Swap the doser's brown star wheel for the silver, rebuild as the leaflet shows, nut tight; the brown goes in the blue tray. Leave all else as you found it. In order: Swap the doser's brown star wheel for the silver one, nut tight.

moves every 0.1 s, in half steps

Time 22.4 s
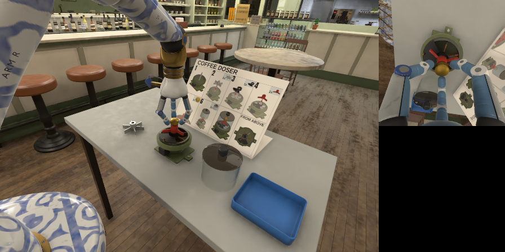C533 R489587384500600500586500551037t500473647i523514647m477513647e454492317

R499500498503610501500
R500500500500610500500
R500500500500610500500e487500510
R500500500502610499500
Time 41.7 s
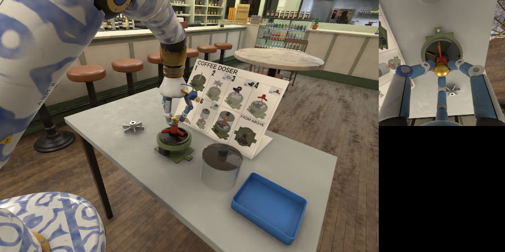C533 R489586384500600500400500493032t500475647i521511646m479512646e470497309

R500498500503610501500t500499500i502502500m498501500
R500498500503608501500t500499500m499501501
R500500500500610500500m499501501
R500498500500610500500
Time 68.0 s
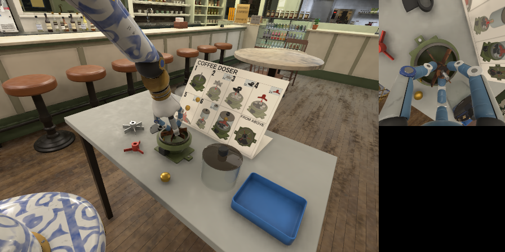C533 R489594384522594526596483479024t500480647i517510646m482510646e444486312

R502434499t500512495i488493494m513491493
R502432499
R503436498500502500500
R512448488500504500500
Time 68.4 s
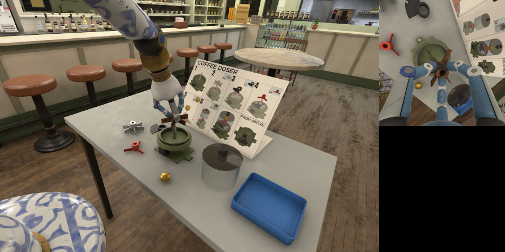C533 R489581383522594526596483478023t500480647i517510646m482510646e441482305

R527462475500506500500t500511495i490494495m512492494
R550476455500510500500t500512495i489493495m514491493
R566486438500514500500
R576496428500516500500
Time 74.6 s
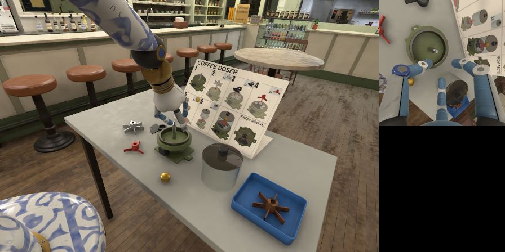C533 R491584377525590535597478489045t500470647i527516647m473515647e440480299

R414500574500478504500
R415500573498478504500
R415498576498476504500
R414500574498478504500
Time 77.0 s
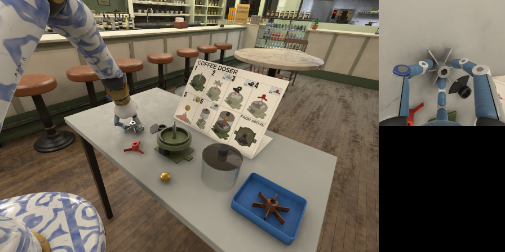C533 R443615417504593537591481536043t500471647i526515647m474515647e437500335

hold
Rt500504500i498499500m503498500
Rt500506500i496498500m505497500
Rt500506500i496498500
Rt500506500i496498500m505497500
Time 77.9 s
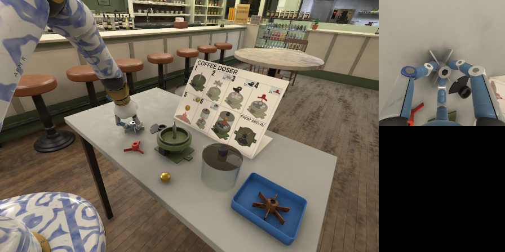C533 R443615417504593537591481536027t500480648i521512647m482511648e437500335

Rt500508496i492495496m509495495
Rt500512494i487493493m513492492
Rt500512495i486492493m514492493
Rm513492493
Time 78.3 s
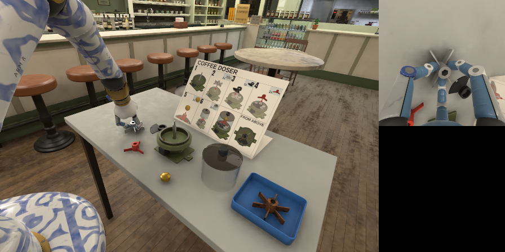C533 R443615417504593537591481536024t500482646i520511646m483510646e437500335

hold
hold
R500474500500504500500t500507497i490496496m509494496
R502446499500508500500
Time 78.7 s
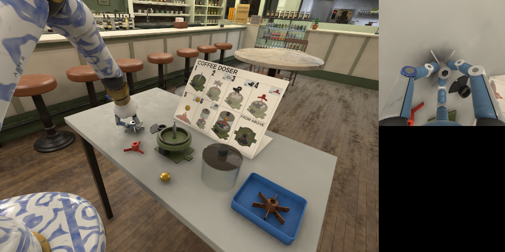C533 R443613417505593537592481535023t500482646i519510646m483510646e436499334

R508418493498514501500m511494495
R517404485498520501500
R529404478498524501500t500508497i490495496m513493494
R540412470498524501500t500509496i488494495m514492492
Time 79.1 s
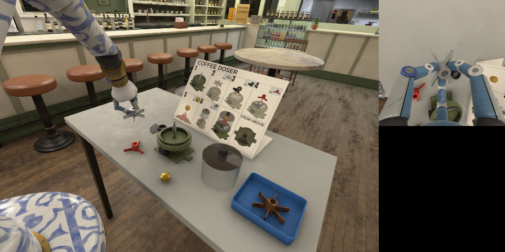C533 R446595414509593535596482523023t500483646i519511646m482510647e434491325

R559422458497524502500t500510496m515491492
R569434448496524500500
R579450442496524500500i488495495
R584462437497526502500
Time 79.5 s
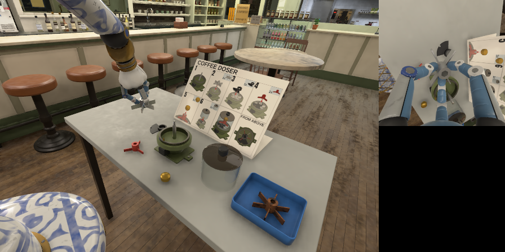C533 R460581404514594531598483506023t500483646i518510646m482510646e435484314

R587474435497526502500
R589484434497524499500
R587494435498524501500
R583502440498522501500
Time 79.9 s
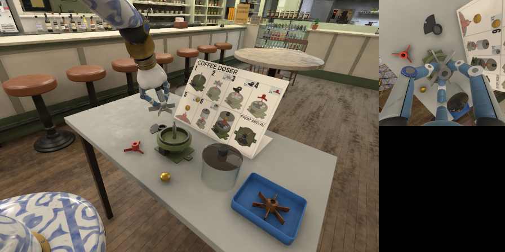C533 R479577391518594527598484489023t500483646i518511646m482510646e437482307

R562518455497518502500
R537528472497514499500
R516520488
R504506495
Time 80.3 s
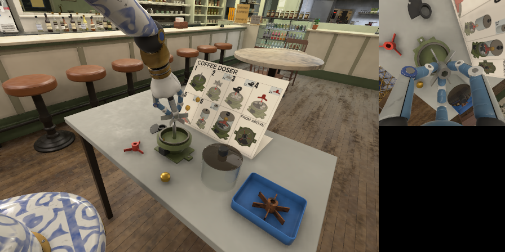C533 R488581384521595524597484479023t500483646i518511646m482510647e440482307

hold
hold
hold
R498502501495492499500
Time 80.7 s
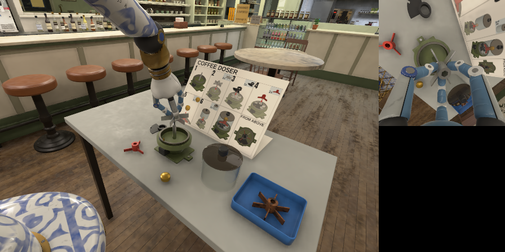C533 R489581384521595524597484480023t500483646i518511646m482510647e440482307

R497504502490484499500
R497508502493486500500
R497510499
R497510499
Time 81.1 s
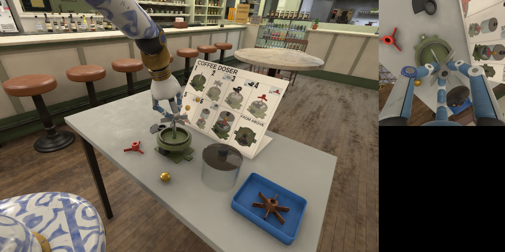C533 R488583384520596521598483488023t500483646i518511646m482510647e441483308

R500510500
R500512500
R500512500
R500510500i488496495m515492492
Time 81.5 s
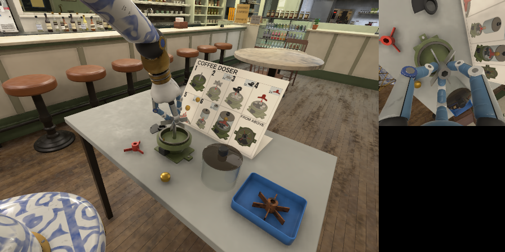C533 R488586384520596521598483488023t500483646i518511646m482510646e441484309

R500510500
R500512500
R499512498
R499510498
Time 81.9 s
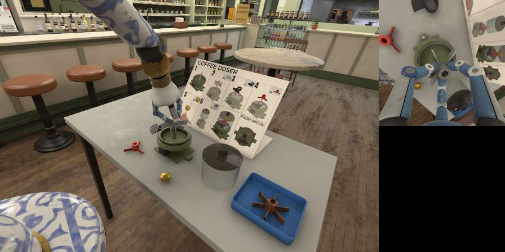C533 R488588384520596521598483488023t500483646i518511646m482510647e442484310

R500510500
R501510502
R500510500
R500510500e510504501
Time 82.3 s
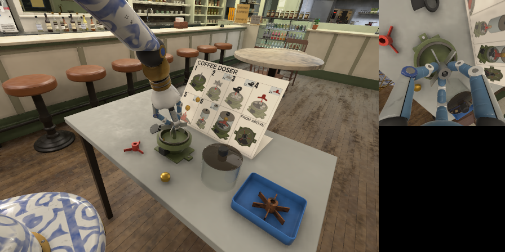C533 R488591384520596521598483488023t500483646i518511646m482510647e442485311

R500512500
R500512500
R500512500
R500510500t499509496m516492492
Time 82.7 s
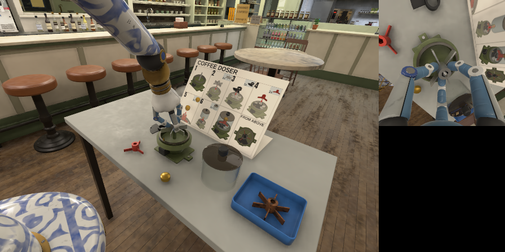C533 R488593384520596521598483488023t500483646i518511646m482510647e443486312

R500510500
R500510500
R501512502
R501512502
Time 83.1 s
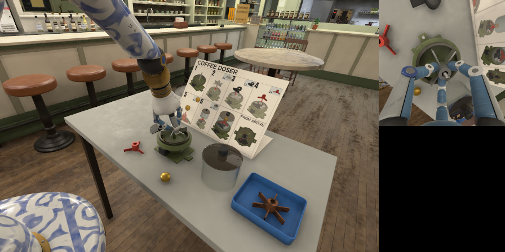C533 R488596384520596521598483488023t500483646i518511646m482510647e444486313

R500512500
R498510501
R498510501
R500510500500500500500
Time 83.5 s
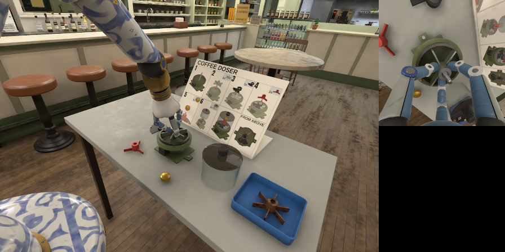C533 R488598384520596521598483488023t500483646i518511646m482510647e444487314

R501512502
R500512500t499508496i489495496m517492491
R500510500
R500512500
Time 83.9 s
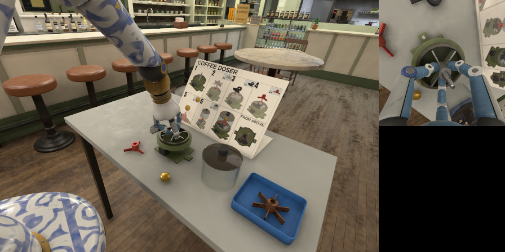C533 R488601384519596521598483488023t500483646i518511646m482511646e445488316

R500512500
R500512500
R500512500
R500500500
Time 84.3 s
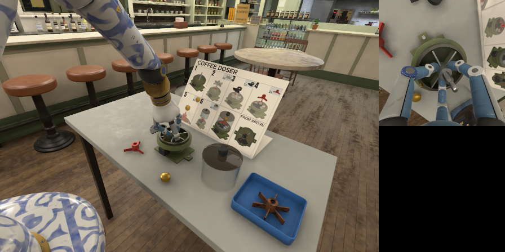C533 R488602384520596521598483488022t500484645i519511646m483511646e445488317

R501498502
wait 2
Rt499507497i488497495
hold
Rt499506498i490497496m513492494
Rt500502499i496499499m506497498
Rt500499500i501500500m500501500
Ri501501500m499501500
Rt500498500i502501500
Rt500498500i502501500m499501500
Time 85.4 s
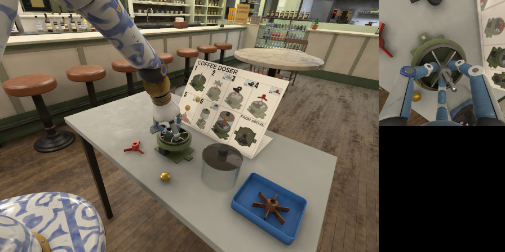C533 R488602384520596521598483488026t500482646i520511647m481512646e445488316

Rt500495500i504502500m497502500
Rt500492500i504503500m494503500
Ri503502500
Rt500495500m498500500
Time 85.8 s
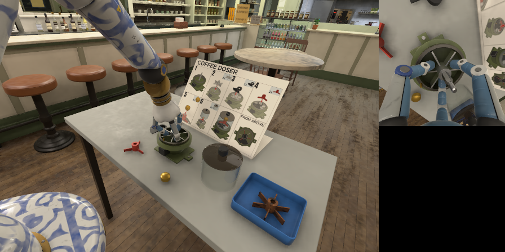C533 R488602384520596521598483488038t500474646i524514647m476515646e445488317

hold
R500498500t500499501
R500496500
R500480500
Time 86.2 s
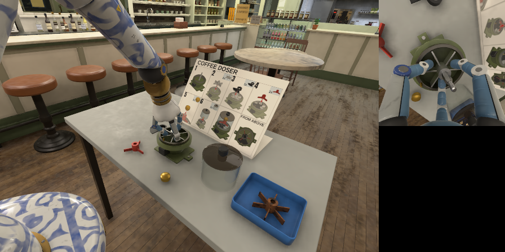C533 R488601384519596521598483488040t500472647i524514647m476514646e445488316

R499458498t500498500i501501500m498501500
R499442498
R500434500t500499500
R501432502t500498500i502501500m498501500
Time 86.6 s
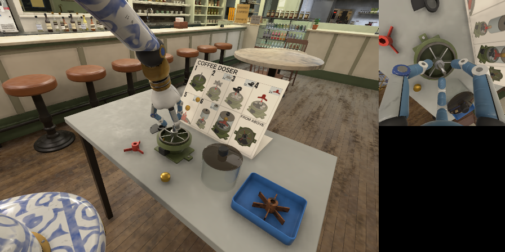C533 R488588384520596521598483488043t500470647i525515647m474515646e443485311

R499434503498496501500
R494448517497486502500t500498500i502501500m498501500
R488464535493474504500
R484482551491466505500t500498500i502501500m498501500
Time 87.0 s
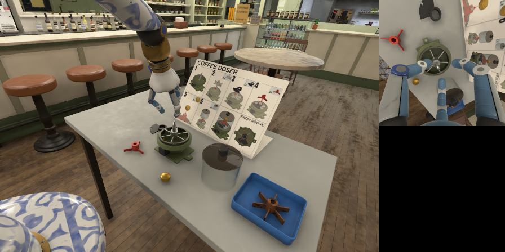C533 R486578389515597521599484502047t500468647i527516647m472516647e442484309

R480494561491464505500
R477504564491464505500t500497500i503501500m498501500
R477508564491462505500t500499500i501501500
R478514562490462503500t500498500i502501500m498501500
